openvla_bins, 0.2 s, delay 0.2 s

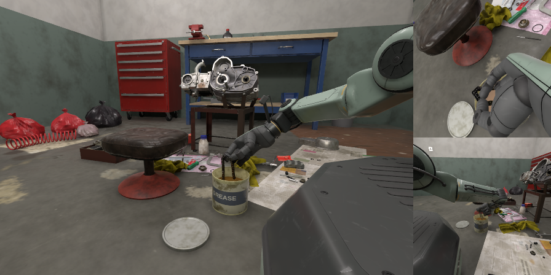R 73 76 634, -61 60 -52, -45 29 85, 0, tips 22 45 128, 26 65 130, 8 54 75, -13 52 68. Camera 380, 0 -97 -22

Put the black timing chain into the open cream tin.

128 129 128 128 128 128 1 128 128 128 128 128 128 128 128 128 128 128 128
